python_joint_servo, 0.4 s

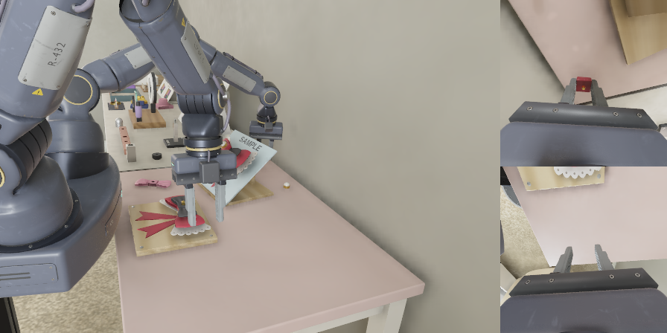R joints 8 32 33 123 -56 56 -36, 360 -147 133, 2 -14 -99, 98 19 0, 42. L joints 24 59 13 58 -43 60 -102, 610 411 52, 3 13 -99, -97 25 0, 27. Torso joints 507. Base. Camera 310 -743 467, 20 91 -36, 98 -19 5
right.servo_j([0.145, 0.559, 0.568, 2.155, -0.972, 0.970, -0.626])
right.gripper.move(0.042)
left.servo_j([0.419, 1.029, 0.224, 1.007, -0.754, 1.047, -1.778])
left.gripper.move(0.027)
torso.move(0.507)
base.move(0.000, 0.000, 0.000)

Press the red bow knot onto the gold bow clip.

right.servo_j([0.142, 0.561, 0.567, 2.152, -0.973, 0.972, -0.624])
left.servo_j([0.392, 0.956, 0.230, 1.021, -0.728, 1.116, -1.755])
left.gripper.move(0.000)
